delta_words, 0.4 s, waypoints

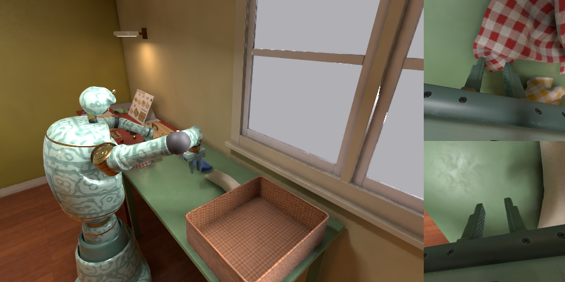R -94 671 1053, 1 100 -1, 79 0 61, 33. L -423 792 1373, 0 100 0, -61 0 79, 31. Base. Camera 819, 0 43 90, 100 0 0

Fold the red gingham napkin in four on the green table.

R right 0 L right 1 down 15 tipaway 0 B500500500
